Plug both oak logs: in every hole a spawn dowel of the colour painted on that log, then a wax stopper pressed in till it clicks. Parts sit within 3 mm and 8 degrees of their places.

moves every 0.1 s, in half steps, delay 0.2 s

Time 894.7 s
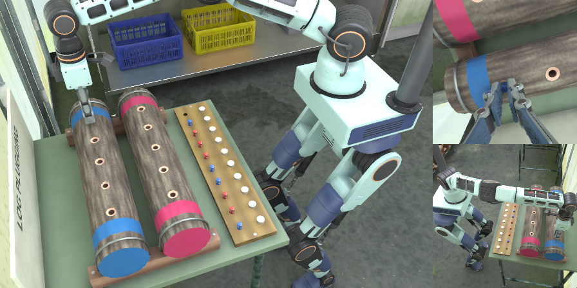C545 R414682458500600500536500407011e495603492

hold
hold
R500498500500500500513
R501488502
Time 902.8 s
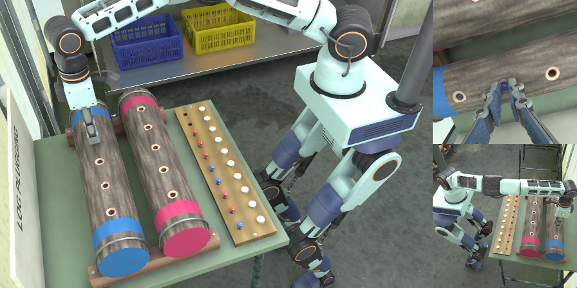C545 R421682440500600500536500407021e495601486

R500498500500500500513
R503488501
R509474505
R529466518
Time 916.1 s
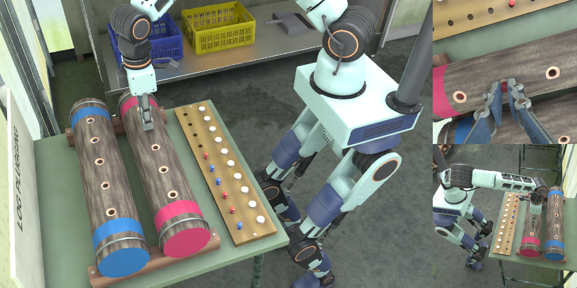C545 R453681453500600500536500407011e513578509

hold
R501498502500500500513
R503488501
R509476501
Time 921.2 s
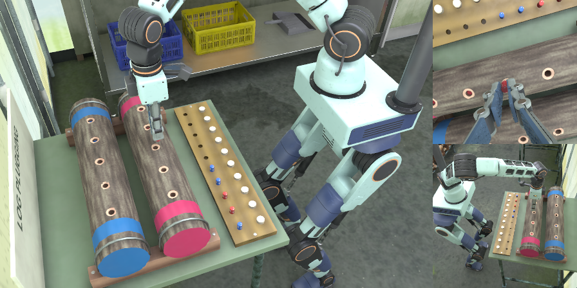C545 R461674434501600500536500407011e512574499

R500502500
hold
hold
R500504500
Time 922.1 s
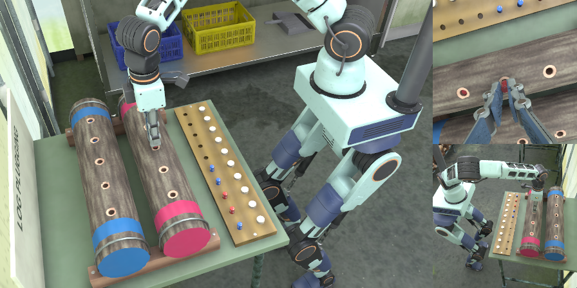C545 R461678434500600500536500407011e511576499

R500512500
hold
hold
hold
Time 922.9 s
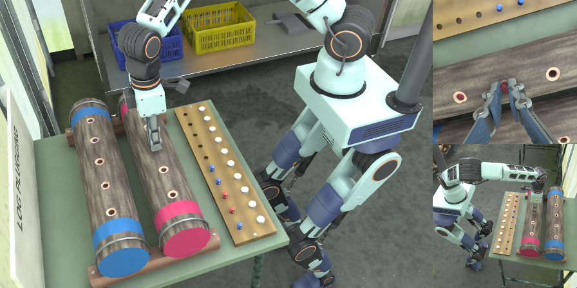C545 R461681434500600500536500407021e510577499

R500494500500500500513
R502482499
R519478503
R548480511
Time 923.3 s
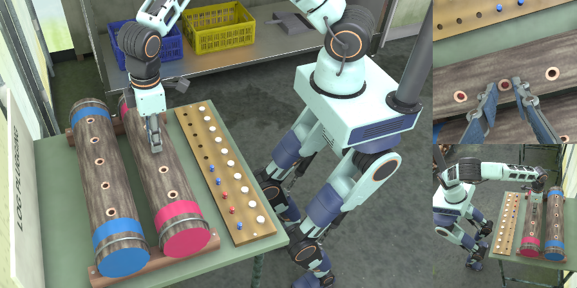C545 R461679434500600500536500407034e511576499

R573496515
R587518516
R591538516
R587550516e527476502
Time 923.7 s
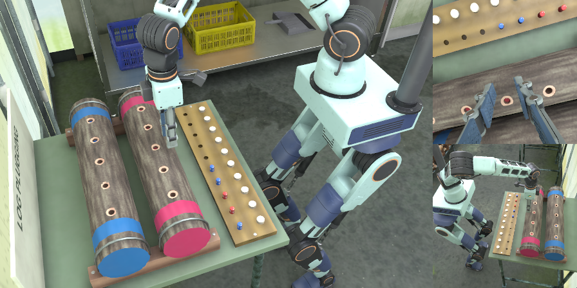C545 R475679437500600500536500407034e519569502

R578562515
R564572513
R547574509
R528566504
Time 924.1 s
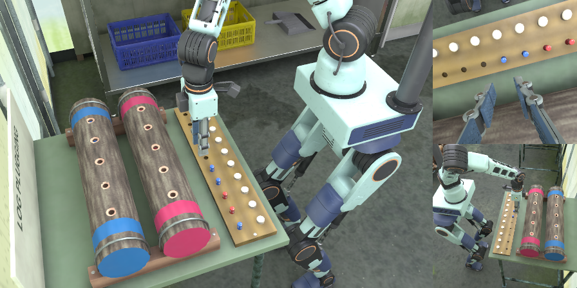C545 R492692440500600500536500407034e522566502

R514552503
R505536502
R501518502
R500506500
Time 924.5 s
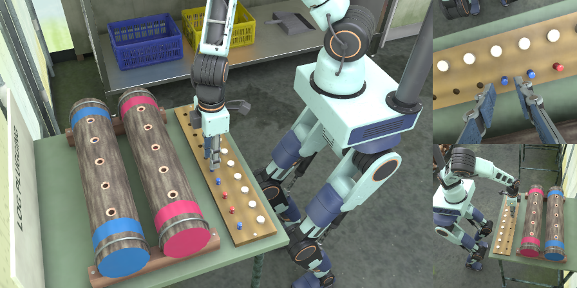C545 R496704441500600500536500407034e516570499

hold
hold
hold
R498508501
R498516501e486516504
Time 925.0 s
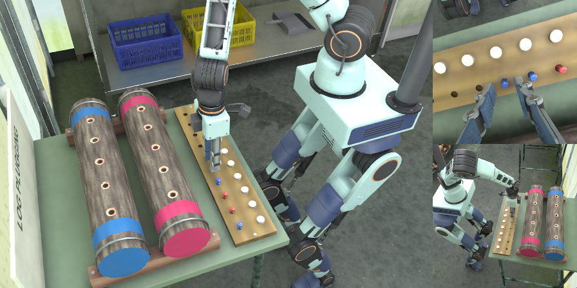C545 R496705441500600500536500407034e516570498

R499518498e484522509
R500514500500500500474e486518508
R500512500e491512504
R500510500e493508499
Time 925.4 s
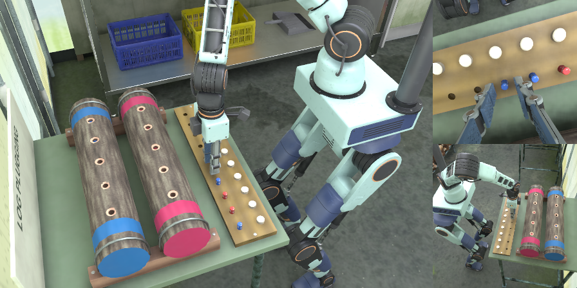C545 R496708441500600500536500407032e513574500

R500506500e496504500
hold
hold
R500502500500500500497
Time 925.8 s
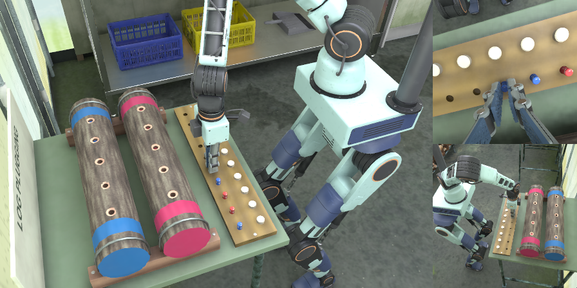C545 R496709441500600500536500407011e512575500

R500500500500500500497
R500488500500500500497
R500470500500500500497
R497442499500500500497
R490420498500500500497
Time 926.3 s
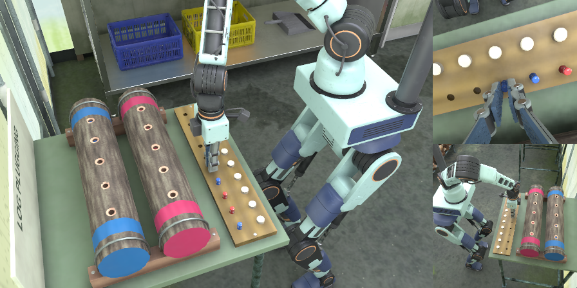C545 R496706441500600500536500407011e514573501

R478406494500500500497
R463402489500500500504
R441412483
R424426477
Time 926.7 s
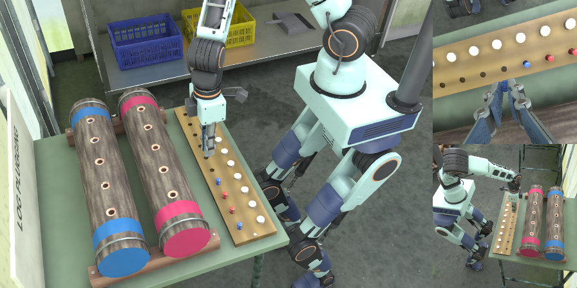C545 R491687440499600500536500407011e523566505

R411442472
R403454471
R396470469
R395480470
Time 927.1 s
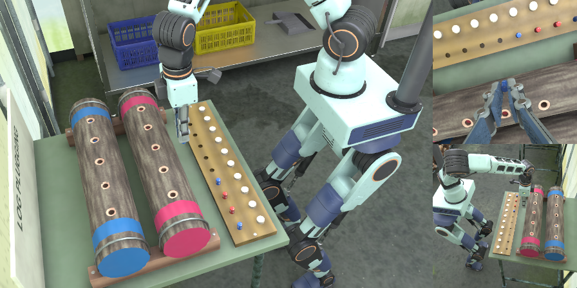C545 R473673434501600500536500407011e518570503

R392488469
R393496471
R395504470
R396510469
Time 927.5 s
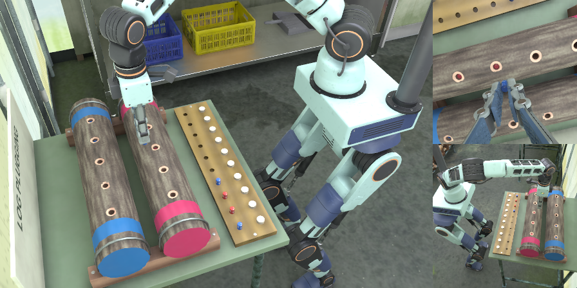C545 R450670428501600500536500407011e506581493

R411518474
R431520481
R454520489
R476522495
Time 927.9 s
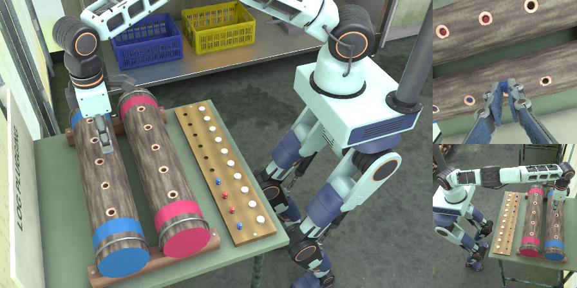C545 R431673422501600500536500407011e497595479

R491514499
hold
R500498500500500500500
hold
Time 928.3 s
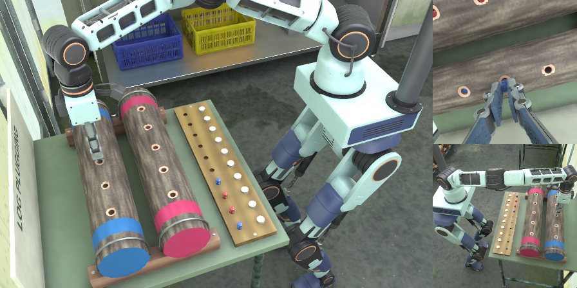C545 R428676421500600500536500407011e496598477

hold
R499506498
R499510498
R499514498
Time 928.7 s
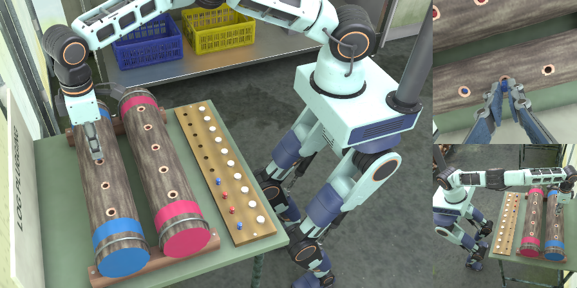C545 R428677421500600500536500407011e496598477

R500516500
R500518500
R500518500
R500520500
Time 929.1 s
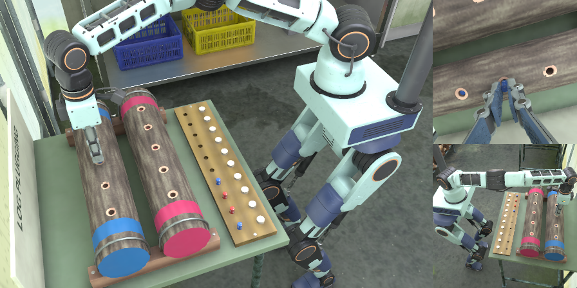C545 R428679421500600500536500407011e495599477

hold
hold
hold
hold
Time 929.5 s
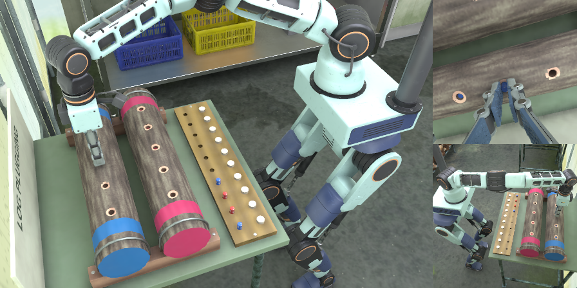C545 R428682421500600500536500407011e495600477

R500498500500500500510
hold
hold
hold
R502494499500500500513
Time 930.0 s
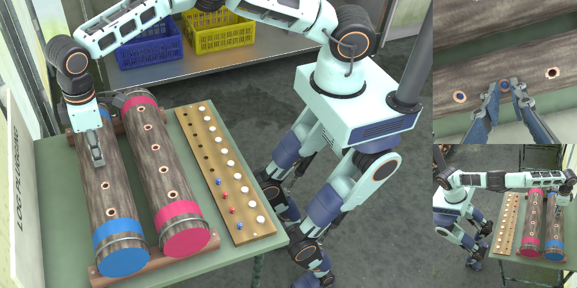C545 R428681421500600500536500407021e495600477

R504482500
R520470502
R550466505
R577470509
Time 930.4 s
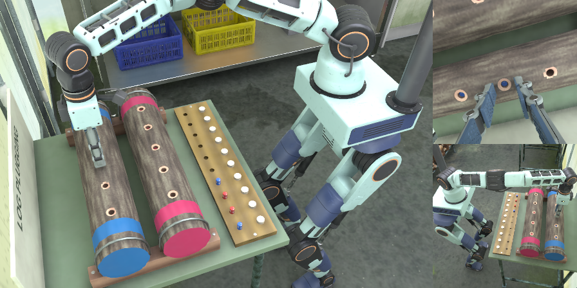C545 R430678421500600500536500407034e496597479

R595484510e539432553
R604496511e543436547
R607504512e544442543
R607510512
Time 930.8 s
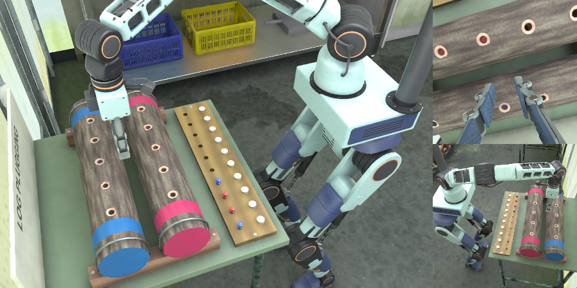C545 R449674423499600500536501407034e504583490

R606514510
R604520511
R604526511
R600534511
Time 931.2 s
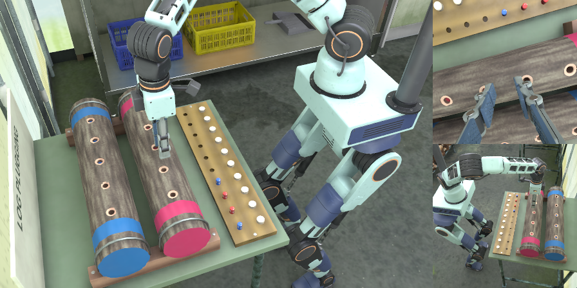C545 R473677426499600500536501407034e514572497

R595546510
R584560511
R568574508
R547576504
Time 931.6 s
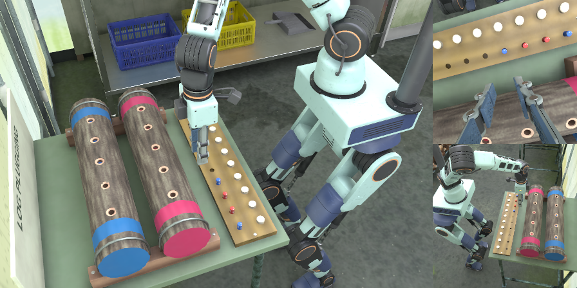C545 R493687429499600500536500407034e519567497

R527572502
R513558501
R504538500e478524494
R500520500e484520502
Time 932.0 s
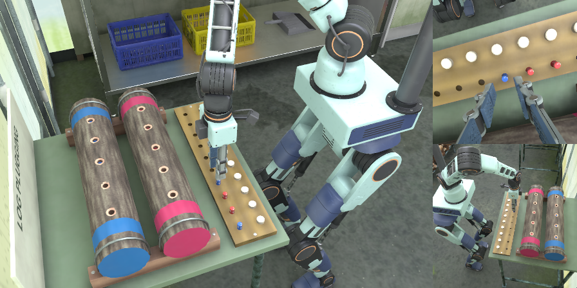C545 R501702429500600500536500407034e513571493

hold
hold
R500500500
hold
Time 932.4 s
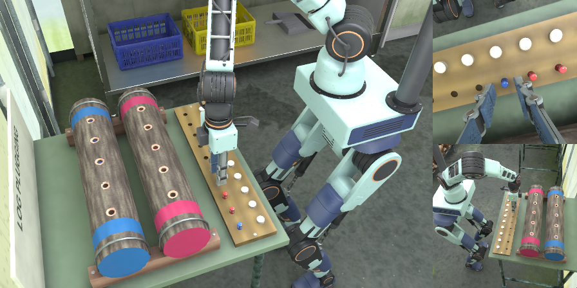C545 R501705429500600500536500407034e511574493

R500506500
R500514500e488514503
R500516500e484522509
R498514501e485522511
R498512501500500500474e489516505
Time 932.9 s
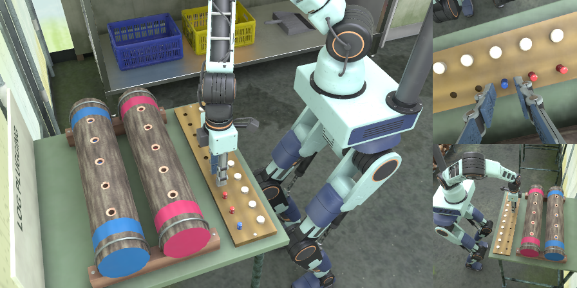C545 R501707429500600500536500407034e509577493

R500512500e491512499
R500510500
hold
hold
